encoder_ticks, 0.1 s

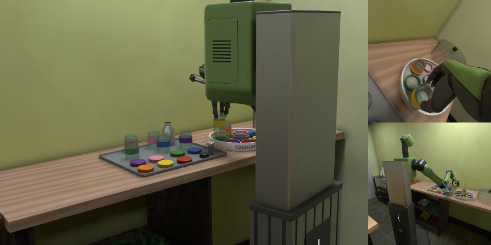R joints 26 37 89 -105 67, 511 -491 149, -1 2 -100, 16 -99 -2, 44, tips 15 16 124, 24 75 125, 6 75 125, -10 43 56. Torso joints 796. Base. Camera -599 920 496, 67 -72 -21, -74 -68 -3
2340,2468,3065,854,2811,44,15,16,124,24,75,125,6,75,125,-10,43,56,796,0,0,2048

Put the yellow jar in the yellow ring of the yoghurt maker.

2341,2494,3027,831,2888,29,17,38,120,23,64,123,6,64,122,-10,43,56,796,0,0,2048
